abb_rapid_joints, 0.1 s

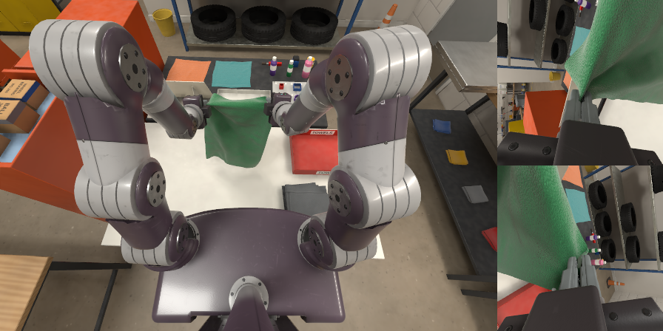R joints -14 17 16 127 0 -38 -78, 524 -77 490, 82 20 -53, 55 -7 83, 7. L joints -4 19 9 136 0 -41 -84, 514 159 490, 84 -6 -53, -54 -6 -84, 5. Torso joints 962. Base. Head 0 63. Camera 6 0 1017, 45 0 -89, 0 -100 0
T_ROB_R: MoveAbsJ [-13.6,16.6,16.5,126.8,0.0,-38.0,-78.4], vmax, fine, tool0;
T_ROB_R: g_MoveTo 7.1;
T_ROB_L: MoveAbsJ [-3.6,18.8,8.7,136.1,-0.4,-41.4,-84.5], vmax, fine, tool0;
T_ROB_L: g_MoveTo 5.1;
Set_torso [961.7];
Set_base [0.0,0.0,0.0];
Set_head [0.0,63.0];

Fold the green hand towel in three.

T_ROB_R: MoveAbsJ [-13.6,16.6,16.5,126.9,0.2,-38.0,-78.7], vmax, fine, tool0;
T_ROB_R: g_MoveTo 6.7;
T_ROB_L: MoveAbsJ [-3.5,18.8,8.8,136.2,-0.4,-41.8,-84.5], vmax, fine, tool0;
T_ROB_L: g_MoveTo 0.0;
